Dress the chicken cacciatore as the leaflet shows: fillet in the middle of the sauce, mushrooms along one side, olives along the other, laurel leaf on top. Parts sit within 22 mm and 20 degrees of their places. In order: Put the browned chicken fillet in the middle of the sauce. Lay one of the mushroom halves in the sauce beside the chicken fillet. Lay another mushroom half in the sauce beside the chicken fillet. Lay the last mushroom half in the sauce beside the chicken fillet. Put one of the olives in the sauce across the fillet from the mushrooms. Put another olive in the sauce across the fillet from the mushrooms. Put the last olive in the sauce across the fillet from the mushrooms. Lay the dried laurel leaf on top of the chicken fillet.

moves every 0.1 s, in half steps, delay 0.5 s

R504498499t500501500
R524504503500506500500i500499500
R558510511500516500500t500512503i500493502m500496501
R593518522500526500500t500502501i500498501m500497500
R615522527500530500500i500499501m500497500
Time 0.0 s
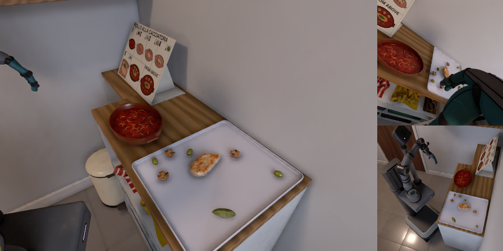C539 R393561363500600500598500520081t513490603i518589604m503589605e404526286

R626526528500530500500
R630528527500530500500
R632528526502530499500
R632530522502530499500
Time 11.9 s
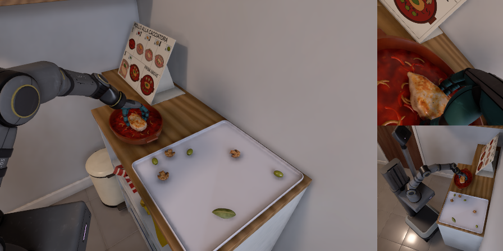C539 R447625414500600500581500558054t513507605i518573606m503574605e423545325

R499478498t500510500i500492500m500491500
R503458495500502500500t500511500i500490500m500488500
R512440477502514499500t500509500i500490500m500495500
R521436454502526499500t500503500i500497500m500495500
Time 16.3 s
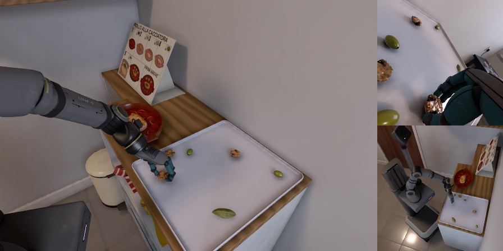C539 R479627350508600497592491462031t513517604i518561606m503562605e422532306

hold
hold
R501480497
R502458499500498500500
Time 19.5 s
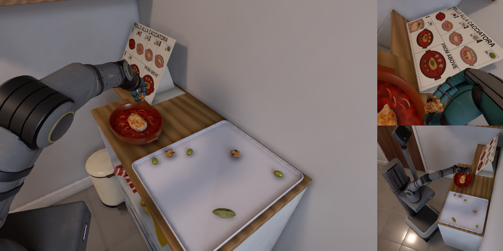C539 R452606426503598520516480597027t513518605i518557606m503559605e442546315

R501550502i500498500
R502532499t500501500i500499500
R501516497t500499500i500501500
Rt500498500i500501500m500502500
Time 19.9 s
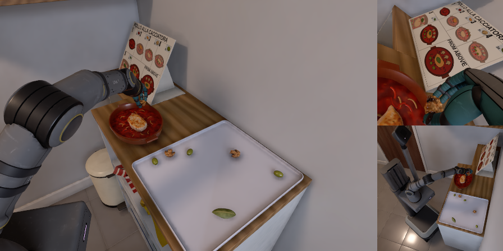C539 R451618431503598519516481597027t513518605i518557606m503559605e442552321

Rt500498500i500502500m500503500
Rt500497500i500503500m500504500
Rt500497500i500504500m500506501
Rm500506501
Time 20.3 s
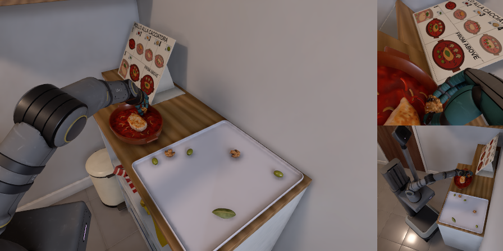C539 R451624432503598520516480597028t512518605i518558606m503558605e441554324

Rm500506501
R502496499t500499500i500502500m500507501
R502480499t500499500i500503500m500509501
R501460497498506501500
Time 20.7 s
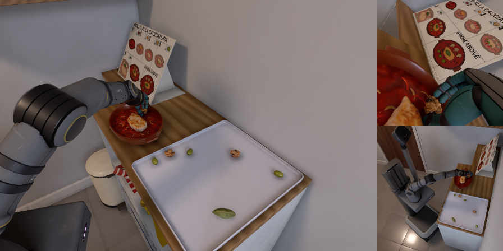C539 R451624432503598520516480597034t512514605i518562606m503561605e441554324

R505448490498526501500m500508500
R508446479496548501500m500500499
R515454462496568501500m500496500
R525462446498578501500
R533474431498582501500m500497500e427460487
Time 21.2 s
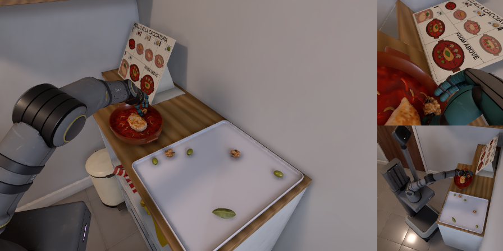C539 R451621432503598519517480597040t512513605i518565606m504567606e441553323

R537484424498584501500e448474489
R538496421496584501500
R539502423496584501500
R539506423496584501500
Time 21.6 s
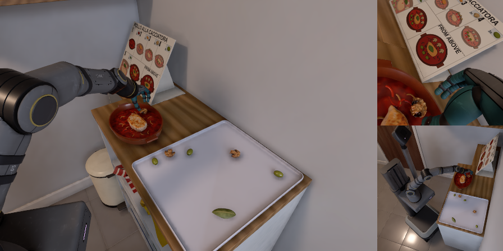C539 R454613425509599515553483583040t512513605i518565606m504566606e427544323

R538506421497584503500
R536508422497584503500
R538508421499584503500
R536508422499584503500
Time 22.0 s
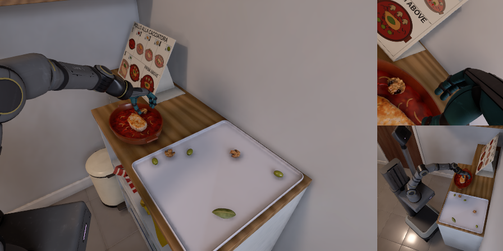C539 R459612413513599509583485553039t512513605i518565606m504565605e419540321

R538508421499584503500
R538508421499584504500
R537508424499584504500
R534508429499584504500
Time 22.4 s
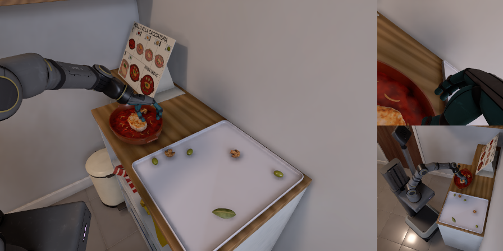C539 R466614398513599501599487500039t512513605i518565606m504565605e418542323

R532508434499584504500
R531506438501582504500
R525506446501576504500
R517502466501552502500
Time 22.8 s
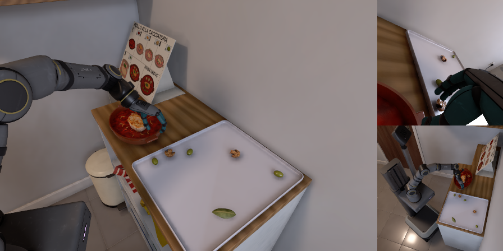C539 R472615385510599496587489452039t512513605i518565606m504565605e420545326

hold
R503500495
hold
R501500497
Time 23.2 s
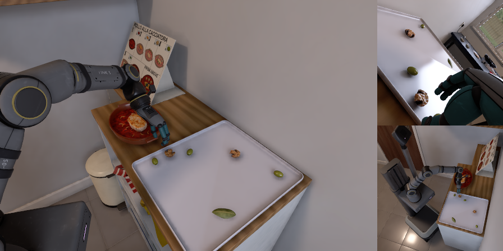C539 R476616375505600493560491420039t512513605i518565606m504565605e425550329

hold
hold
R512510498500498500500
R530526497500496500500
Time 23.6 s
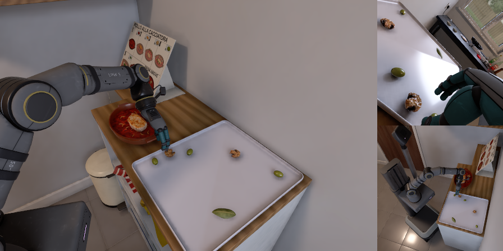C539 R477616374504600492550491414039t512513605i518565606m504565605e426552330

R539540496500494500500
R530546497500494500500
R516544497500494500500
R506538498t500501499i500497499
R501526497t500507499i500493499m500494500
R500512500t500511500m500489500
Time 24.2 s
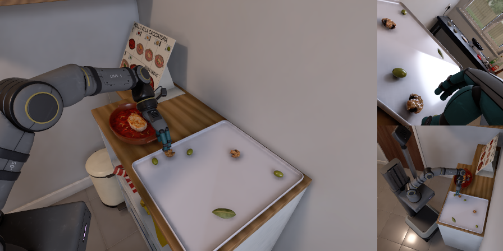C539 R481620373504600492552491415039t512513605i518565606m504565605e428554331

hold
R499500503t500503500i500496500m500495500
Rt501501499i499499500m500501500
hold
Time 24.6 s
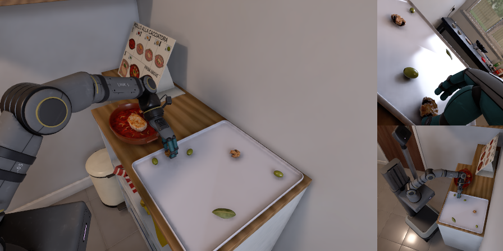C539 R483627373504600492554491416036t512515604i518562605m504564605e429556332

hold
Rt500502500i500498500m500499500
hold
hold
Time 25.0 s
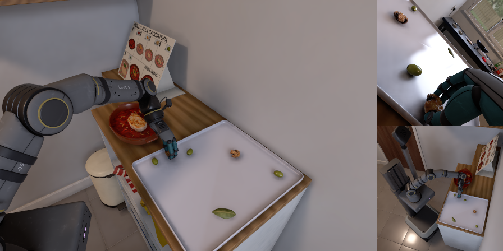C539 R483627374505600492554491416025t512520605i518559605m504556606e429557332

hold
R501496497
R501478497
R500458500500496500500
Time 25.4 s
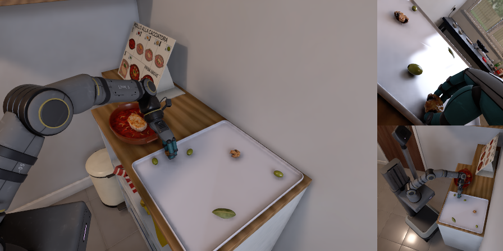C539 R482627374505600492554491416026t513520604i517560605m504557605e429557332

R499446503500480500500
R495446506499460498500
R490452516499442498500
R485456526499432496500
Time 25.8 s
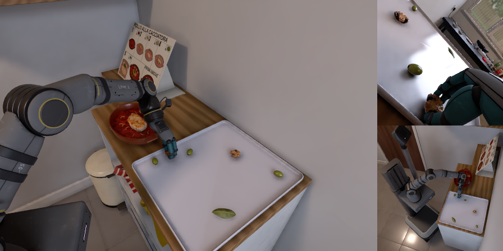C539 R482627374505600492554491416026t512519605i518559606m504557606e429556332

R480464536499428496500
R476470543499426496500
R473476548499426498500
R472480551499426498500
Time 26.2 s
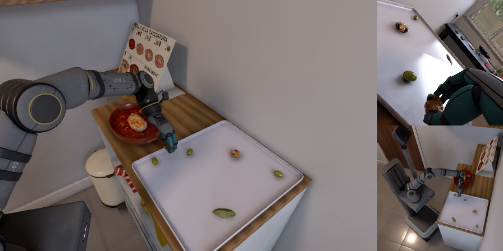C539 R482618375507600493569490428026t512519605i518559606m504557606e426549328

R472482551499428496500
R472486551501428496500
R470488553501426496500
R470490553501426497500
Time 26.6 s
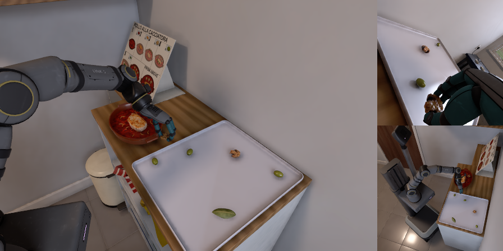C539 R479613381511599495591488460026t512519605i518559606m504557606e421542322

R472488553501426497500
R472488553503428497500
R474490550503428497500
R474490550504426499500
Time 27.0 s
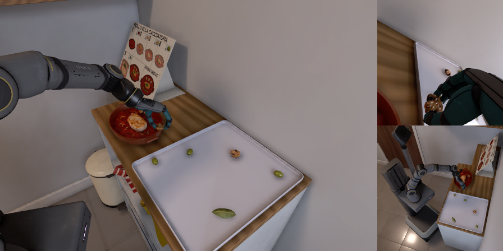C539 R473610392514599501599486508026t512519605i518559606m504557606e418537317

R477492547504426499500
R479492546504426499500
R480494542504428499500
R481494541504428499500
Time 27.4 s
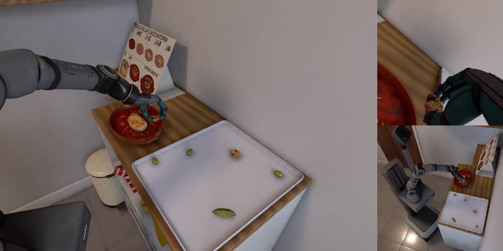C539 R469608401514599507588484545026t512519605i518559606m504557606e419535314

R485494538504428501500
R487492533504430501500
R494488521505450503500
hold
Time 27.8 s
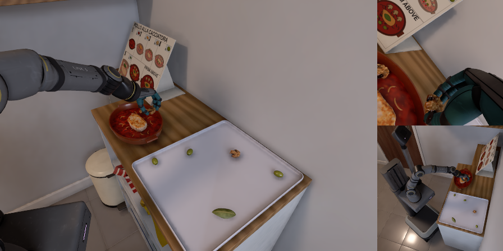C539 R464607409511598513560483578026t512519605i518559606m504557606e425535311

hold
hold
hold
hold
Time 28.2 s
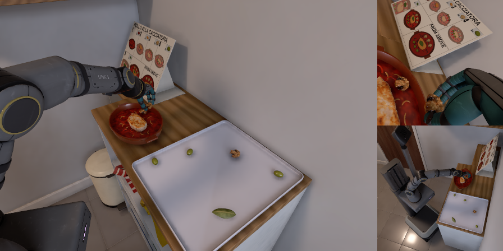C539 R460606417505598518519481596026t512519605i518559606m504557606e441542309

hold
R501498497
hold
hold
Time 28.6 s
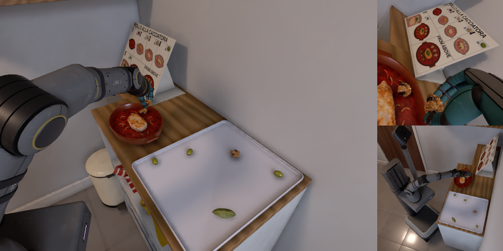C539 R460606417503598520516480597026t512519605i518559606m504557606e443543308

R498526515
R495556531
R494576533
R495576525
R499564511
R501550504
R502530499499500498500t500501500i500499500
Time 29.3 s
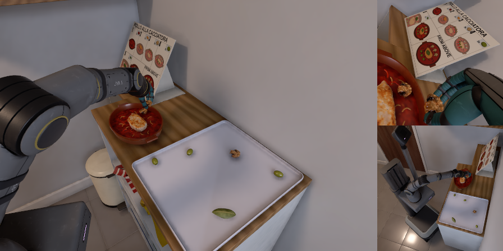C539 R460610419503598519516480597026t512519605i518559606m504557606e444545311

R501514497t500499500i500501500m500501500
R499504498t500498500i500502500m500502500
Rt500498500i500503500m500503500
Rt500497500i500503500m500503500
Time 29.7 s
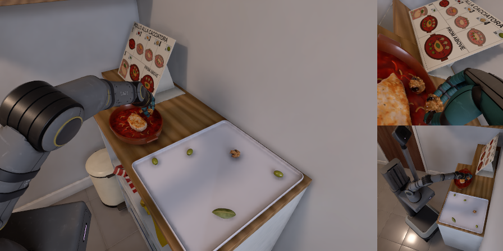C539 R459622423503598519516480597026t512519605i518559606m504557606e444550317

Rt500497500i500503500m500505500
Ri500501500
hold
R501494497t501498500i500501500m500503500
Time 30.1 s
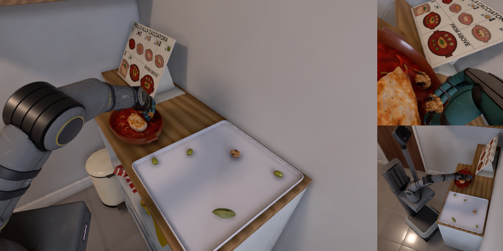C539 R459624423504598519516481597029t512518605i518561606m504558606e443550318

R501476497i500502500
R505456496500502500500
R521438485500512500500t500499500
R541436470498522501500
R571450451496530501500e491466465
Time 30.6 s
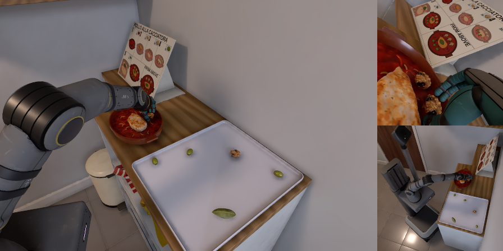C539 R459624423504598519516481597035t512515605i518563606m504563606e443550318

R591470436497534503500
R607490425497534503500
R610500424496536501500
R612506421494536502500
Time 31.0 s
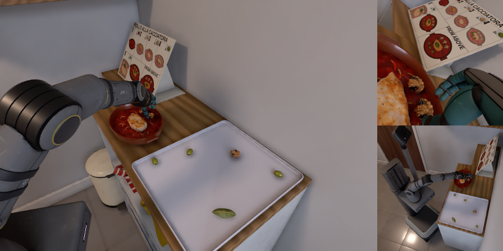C539 R461616422504598519519481596039t513514605i518565606m503565606e442546315

R612506423496536501500
R612506421496536501500
R612506421497536503500
R612506421497534503500
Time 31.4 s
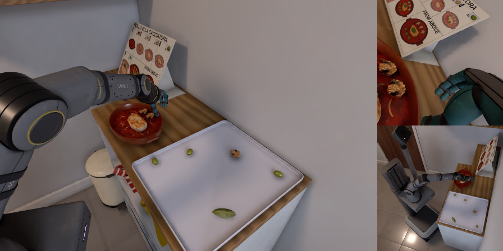C539 R479612409507599515541483590039t513514605i518565606m503565606e442542308

R612508423497534503500
R612508423496536501500
R610508424497536503500
R608506424497536503500
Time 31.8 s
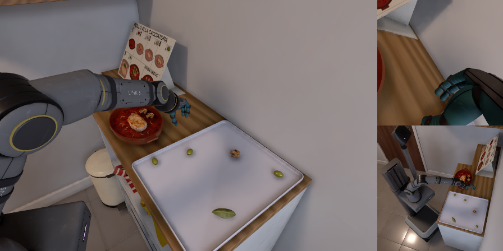C539 R498613395508599512559486579039t513514605i518565606m503565606e443541305

R605508428497536503500
R596506432496536501500
R579506444498532501500
R549502464498522501500
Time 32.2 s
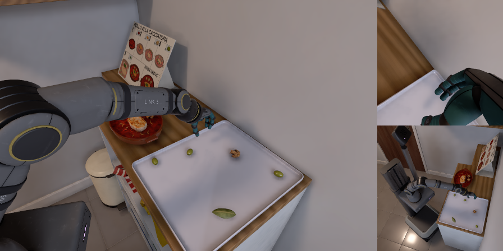C539 R517615382508599508575489565039t513514605i518565606m503565606e447544303

R524500482
hold
hold
hold
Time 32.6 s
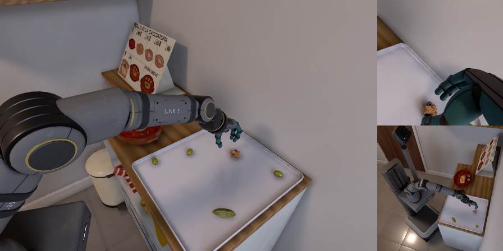C539 R534616370508600504587491548039t513514605i518565606m503565606e452548304

hold
R501502502502502499500
R501516516502514499500
R501532529501526502500
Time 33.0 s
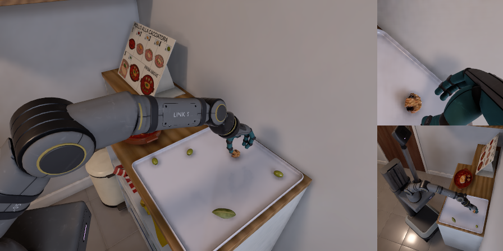C539 R537616368508600503589492544039t513514605i518565606m503565606e453549304

R501544531500532500500
R500546519500532500500
R500540508501522497500
R501532502
R499520498
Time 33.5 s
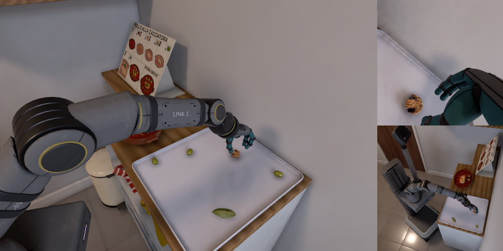C539 R537619370508600504592492538039t513514605i518565606m503565606e453551308

hold
R499502498500500500500
Rt500503500i500496500m500497500
Rt500509500i500491500m500491500
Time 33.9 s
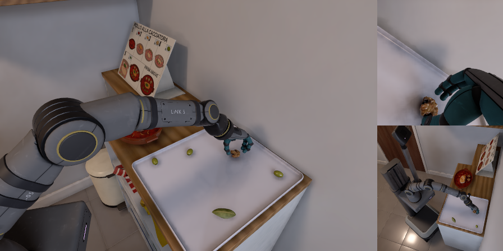C539 R537626373508600503597491524039t513514605i518565606m503565606e451556315

Rt500503500i500498500m500499500
Rt500503499i500498499m500499499
Ri500498500m500496500
Rt500502500i500496500m500497500
Rt500502500i500497500m500498500
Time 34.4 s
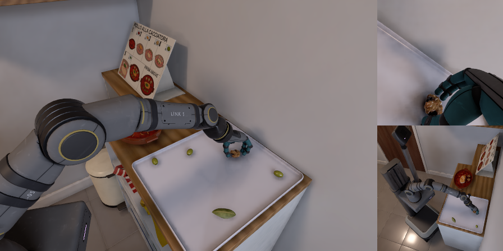C539 R537627373509600503597491523036t513515605i518564606m504564606e451556316

hold
Rt500503499i500498499m500500499
Rt500503500m500499500
hold
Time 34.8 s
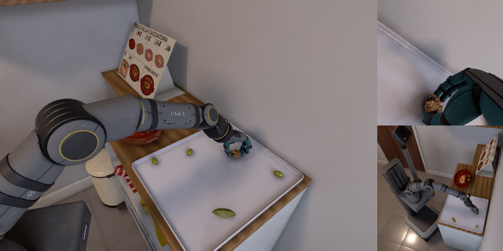C539 R537627373509600503597491523028t513518604i518559606m504558606e451556316

hold
R499478498
R498458501500498500500
R487434504500488500500
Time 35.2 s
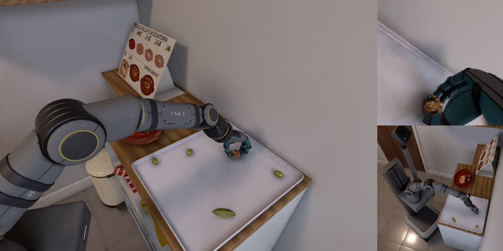C539 R537627373509600503597491523027t513519604i518559605m504558605e451556316

R470426511500474500500
R441432525500462500500
R413444537500454500500
R393462548500452500500
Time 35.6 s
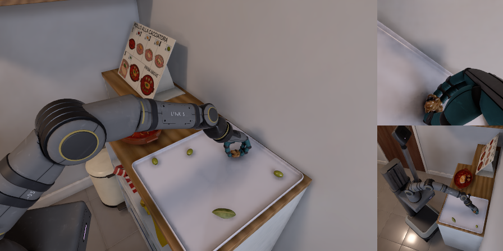C539 R537626373509600503597491523026t513519605i518559605m504558605e451555315

R384474551500450500500
R382484551499450503500
R382488551499450503500e485476473
R381488554501450502500e490484476
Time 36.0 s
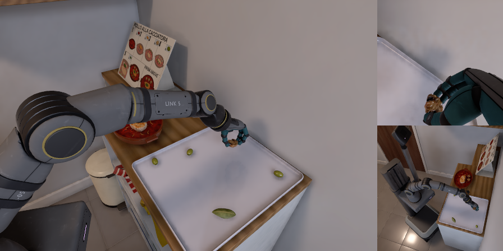C539 R529613377508600504590491542026t513519605i518559605m504558605e447547310

R381488554501450502500
R381488554501450502500
R382488553501450502500
R384488551500450500500
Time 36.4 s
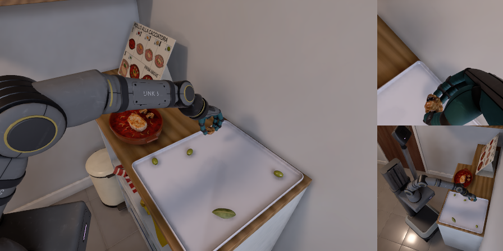C539 R511610385507600506577491564026t513519605i518559605m504558605e442540305

R390488549500450500500
R399490544501450502500
R414492539501454502500
R446494523501468502500
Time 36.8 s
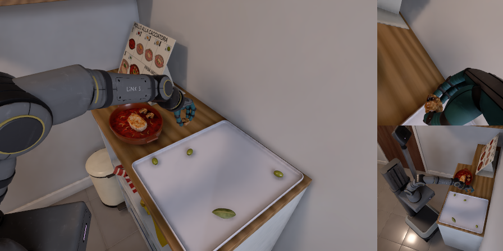C539 R490608395505600507554491584026t513519605i518559605m504558605e441539303

R474496510
R494498502
hold
hold
